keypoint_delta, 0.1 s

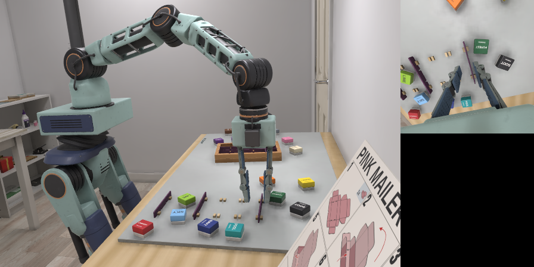R 108 345 759, 0 100 0, 97 0 -24, 34. Base. Camera 401, -2 24 97, 100 8 0

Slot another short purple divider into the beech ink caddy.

R506507500517500496483500505 B500500500
